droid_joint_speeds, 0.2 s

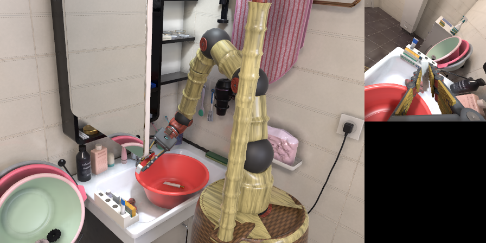R joints 18 17 41 100 62 65 -15, 489 86 244, 2 83 -56, 80 32 51, 19. Torso joints 264. Camera -426 836 971, 63 -67 -40, -71 -70 6

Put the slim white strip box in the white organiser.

[-0.29, 0.45, -0.11, -0.21, 0.51, 0.53, 0.98, 0.90, 0.000]
